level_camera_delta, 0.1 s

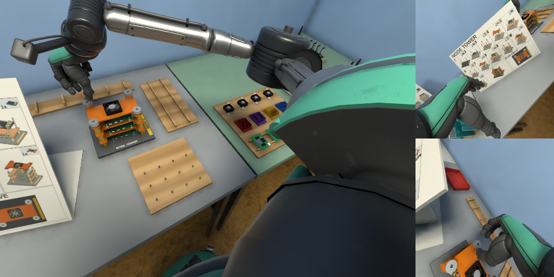R -276 331 386, -1 100 1, -87 -2 50, 31, tips 15 24 124, 23 70 125, 7 70 125, -10 40 66, -22 40 59. L -494 269 -116, 0 100 0, 29 0 -96, 96, tips 15 12 123, 21 -106 124, 4 -106 125, -13 -107 122, -28 -104 102. Base. Head -46 46. Camera 483, 7 78 62, 100 -10 0

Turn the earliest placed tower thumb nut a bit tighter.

R509500505500496500499t500500500i500499500m500500500r500500499l501499501 B500500500
